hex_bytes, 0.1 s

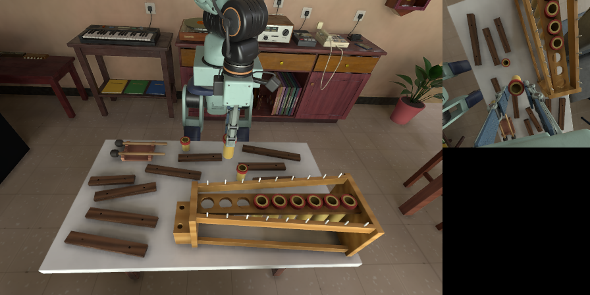R 46 385 440, 0 100 1, 3 1 -100, 39. Base. Camera 1376, 4 71 71, 100 -5 0

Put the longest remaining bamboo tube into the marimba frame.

83A91478B800800800C8C800800800
